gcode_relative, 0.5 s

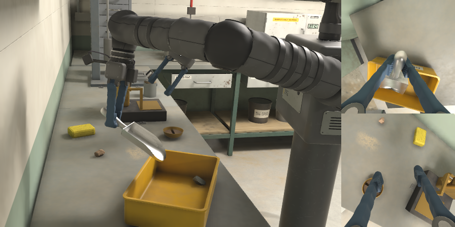R 518 -294 207, 57 19 -80, 73 -57 38, 72. L 634 157 214, 12 17 -98, -24 -95 -19, 10. Camera 494 1093 557, -2 -95 -32, -100 0 4

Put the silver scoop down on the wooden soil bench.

T2 G91 G1 X35.7 Y-23.3 Z-17.0 A4.5 B4.1 C-19.2 S0.0
